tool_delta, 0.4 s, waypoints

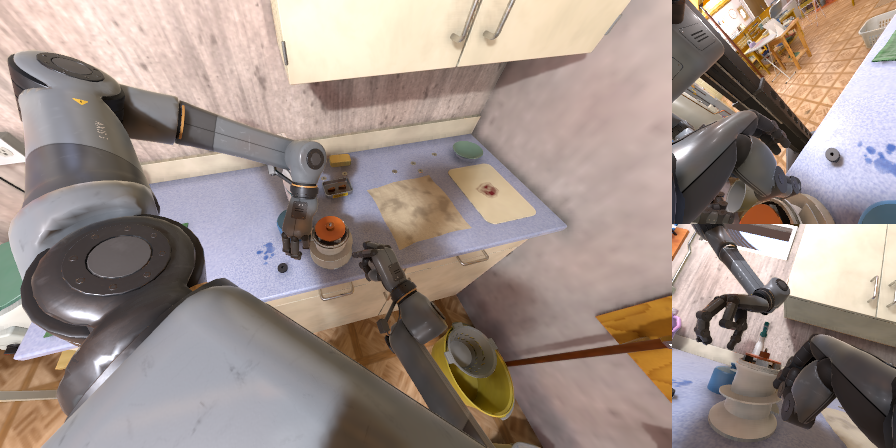R 60 545 292, -58 57 58, -8 -75 66, 0, tips 24 44 80, 23 47 124, 6 44 75, -13 40 67. L -101 508 310, -1 100 0, 16 1 99, 45, tips 16 -16 124, 26 -77 125, 6 -77 125, -13 -40 66. Base. Head 30 54. Camera 644, 0 81 59, 100 0 0

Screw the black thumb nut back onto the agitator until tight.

R500500500500500500500t500500500i500500500m500499500r500499500 L525475562500500422501t500501500i500500500m500500500r500500500 B500500500
